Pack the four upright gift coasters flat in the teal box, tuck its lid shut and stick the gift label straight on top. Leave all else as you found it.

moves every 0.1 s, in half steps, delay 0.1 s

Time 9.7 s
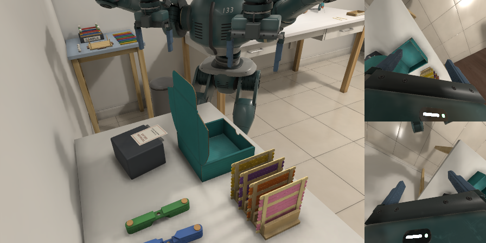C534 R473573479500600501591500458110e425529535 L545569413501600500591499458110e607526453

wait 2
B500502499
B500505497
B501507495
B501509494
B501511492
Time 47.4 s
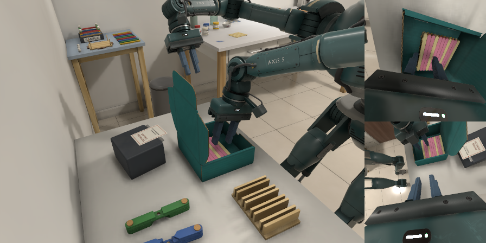C534 R504581437523581446408500462022e546547516 L522614393476597490411474463036e586534347

R455490453 L497412449522504500500
R453488451e474486425 L498418427534504500490
R451488451 L495426409542504500500
R451488451 L494428401546506501496
R454492455 L496428399546506501500
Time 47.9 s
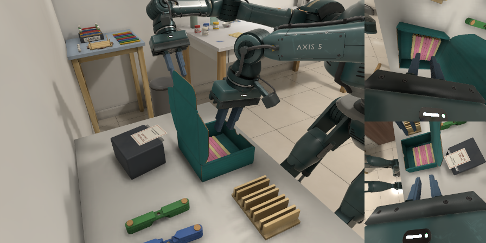C534 R493579426523581446408500462022e541544500 L521594379476596514410483460026e596533329

R460492462500500500500 L494430401546506501500e542536442
R473494473 L485444412540506500500e519532470
R486496484 L473460429532504499500e494528495
L461484454520502500500e472522517
L456502477510502501500
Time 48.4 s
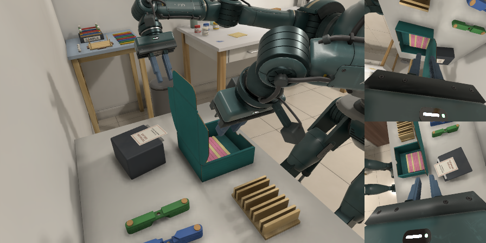C534 R485577417523581446408500461022e538545481 L518578354477583550408498461022e604542316

L467508492
L482506498
R500500500 L494504499
hold
hold
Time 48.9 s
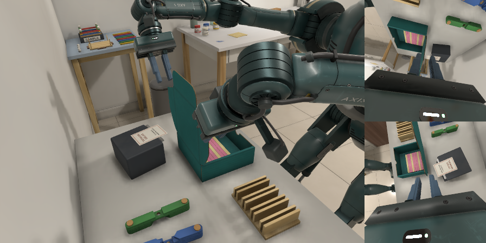C534 R484577417523581446408500461022e538545480 L511579351477581554408500462022e598545322

hold
R505516490 L495516512
R510532479 L492532523500502500500
R511544473500502500500 L489542531
R511542471500502500496 L489540531500500500496
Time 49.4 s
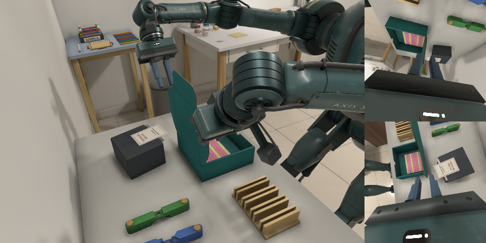C534 R486582413523581446408500462022e538547482 L510584355478581554407500463022e596547322

R508532479 L492532523
R505518486500500500486 L495520514500500500481
R503508494 L497510506
R500504498
hold
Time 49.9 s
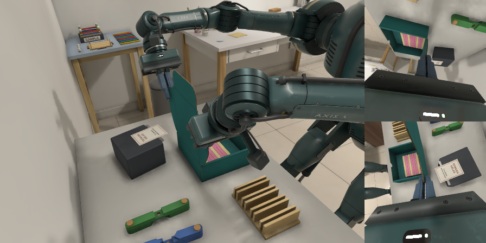C534 R487587410522581446407500462004e537549482 L508589359478581554407500462002e595550323

hold
hold
R502500500500514502500 L502500502500490500500
R506500501500532502500 L506500505500478500500e527482477
R512498503500550502500 L512500505500464502500
R516498504498564500500e523464587 L515500508500454502500
